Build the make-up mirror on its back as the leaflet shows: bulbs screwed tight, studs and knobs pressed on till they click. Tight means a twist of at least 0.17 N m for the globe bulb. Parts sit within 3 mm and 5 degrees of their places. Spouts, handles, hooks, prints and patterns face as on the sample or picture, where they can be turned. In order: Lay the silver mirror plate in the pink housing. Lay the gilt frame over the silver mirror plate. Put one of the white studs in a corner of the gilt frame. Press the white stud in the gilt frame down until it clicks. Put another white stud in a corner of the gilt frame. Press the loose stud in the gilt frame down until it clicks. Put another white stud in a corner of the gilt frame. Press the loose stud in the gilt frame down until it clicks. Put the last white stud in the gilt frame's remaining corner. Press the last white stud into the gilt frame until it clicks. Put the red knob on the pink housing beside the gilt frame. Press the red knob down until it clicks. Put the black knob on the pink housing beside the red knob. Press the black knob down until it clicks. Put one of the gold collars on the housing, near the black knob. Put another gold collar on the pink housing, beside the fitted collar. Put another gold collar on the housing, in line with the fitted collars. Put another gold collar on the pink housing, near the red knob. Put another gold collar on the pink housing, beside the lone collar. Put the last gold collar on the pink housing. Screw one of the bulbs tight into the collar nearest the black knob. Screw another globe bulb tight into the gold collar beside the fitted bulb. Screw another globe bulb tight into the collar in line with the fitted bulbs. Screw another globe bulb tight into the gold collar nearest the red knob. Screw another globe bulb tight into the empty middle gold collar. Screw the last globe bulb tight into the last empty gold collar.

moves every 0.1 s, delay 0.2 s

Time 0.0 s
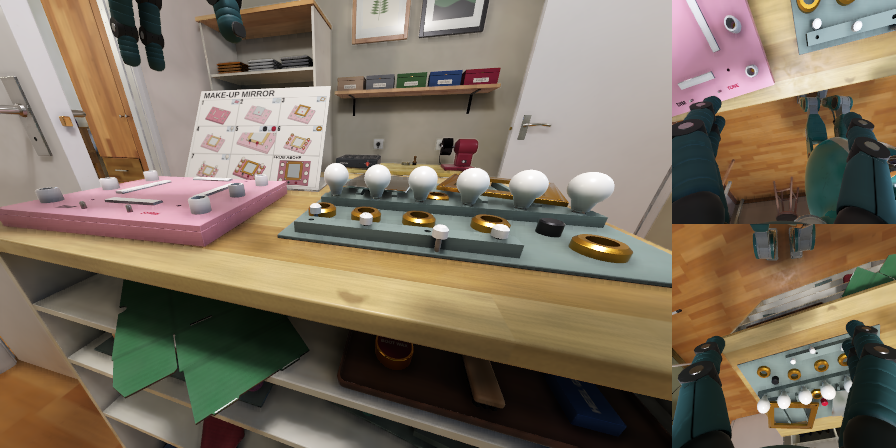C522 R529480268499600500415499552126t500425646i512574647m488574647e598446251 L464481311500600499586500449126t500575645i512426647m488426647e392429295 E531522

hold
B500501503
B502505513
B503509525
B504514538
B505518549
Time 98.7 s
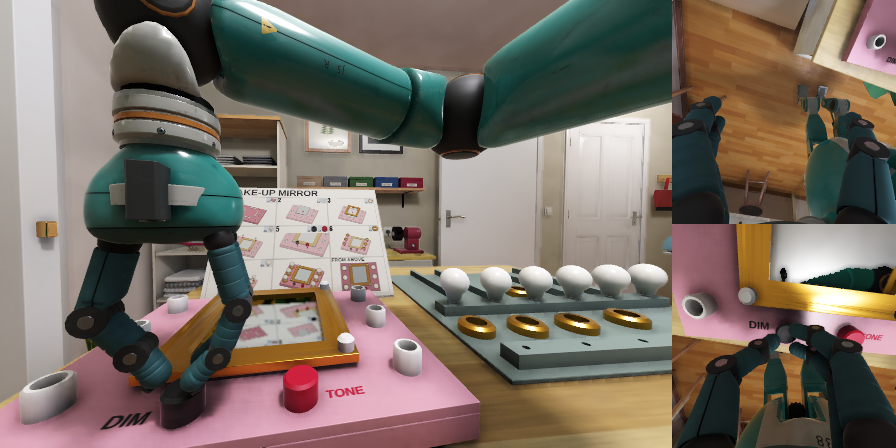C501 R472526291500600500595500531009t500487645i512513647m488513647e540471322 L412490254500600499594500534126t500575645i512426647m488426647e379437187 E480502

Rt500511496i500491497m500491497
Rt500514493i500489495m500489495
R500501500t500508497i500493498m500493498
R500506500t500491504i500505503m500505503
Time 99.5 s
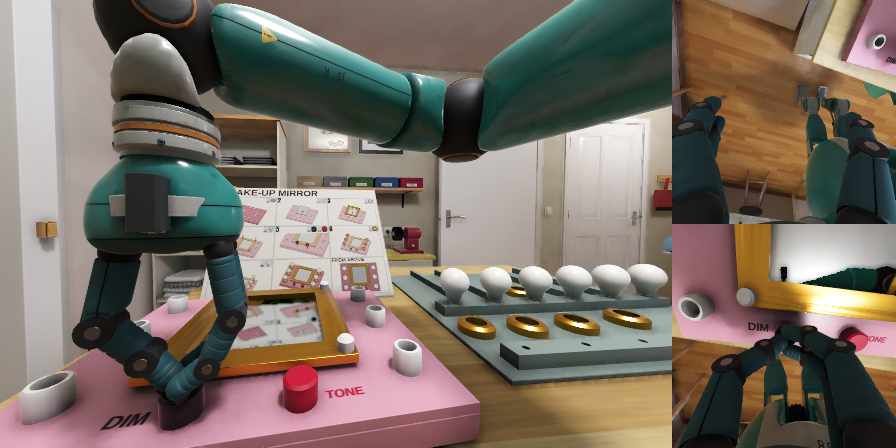C501 R472528291499600500595501531000t500495643i512505644m488505644e540471322 L412490254500600499594500534126t500575645i512426647m488426647e379437188 E480502

Rt500490505i500509504m500509504
Rt500488506i500510505m500509505
Rt500486506i500510505m500510505
Rt500485507i500511506m500511506
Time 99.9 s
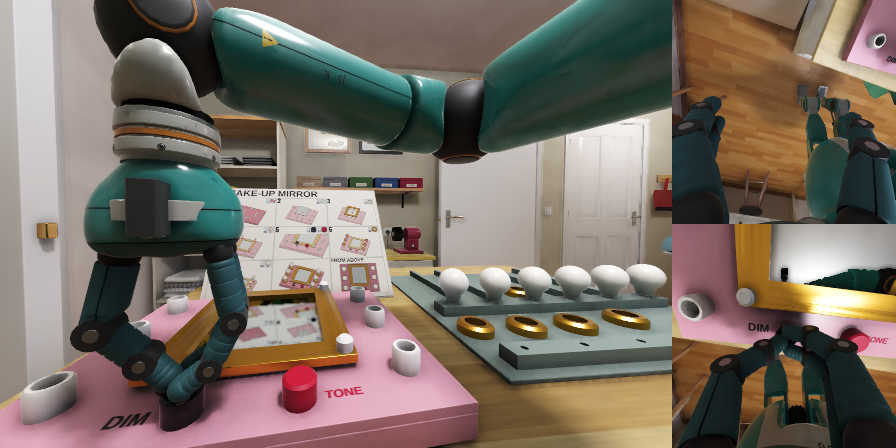C501 R471527291499600501595501531000t500495642i512506644m488506644e540471321 L411490254500600499594500534126t500575645i512426647m488426647e378436188 E480502

Rt500483507i500512506m500512506
R499500501500500500500t500482507i500513506
R500494501500500499500t500480507i500514506m500514506
R505489503500501499500t500495502i500512505m500511505
R515485507500504500500t500507498i500503501m500504502
R524484512500508500500t500506497i500498498m500498498
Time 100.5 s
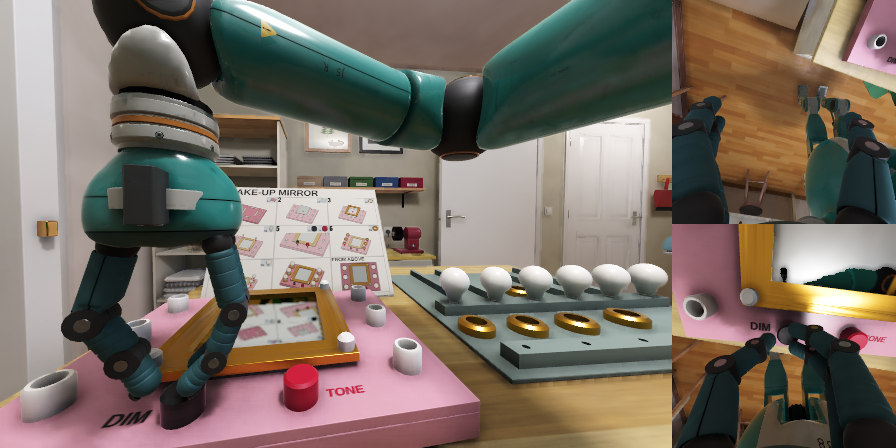C501 R471526291500600501595500531018t500480649i512515649m488515649e540471322 L412490254500600499594500534126t500575645i512426647m488426647e379437188 E480502

R534487518500511500500t500495497i500504496m500504496
R540490522500514500500t500484498i500513497m500513496
R544494523500515500500t500480499i500518498m500518498
R544496523499515500500
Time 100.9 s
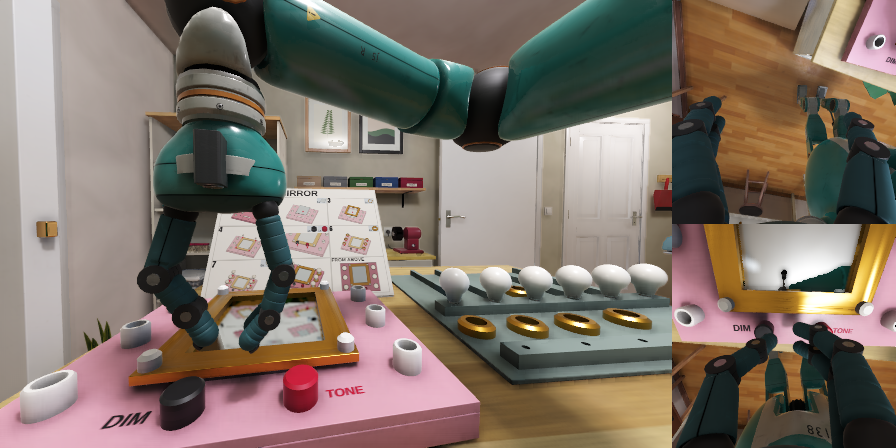C501 R481520296499600501598500521018t500483646i512518648m488518648e551467323 L412490254500600499594500534126t500575645i512426647m488426647e379438188 E480502

R544497523500514499500
R544499523500514499500i500503500
R544500523500515499500e549493485
R543500524500515500500
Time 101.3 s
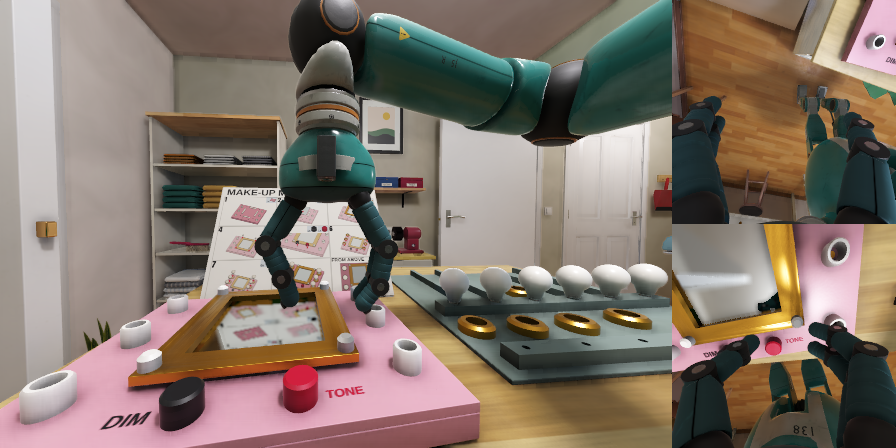C501 R501518307499600501600501499054t500464645i512535646m488535646e574466322 L412490254500600499594500534126t500575645i512426647m488426647e379438187 E480502

R543501524500514500500
R544504523500514500500
R543505523500515499500
R543507523500515499500
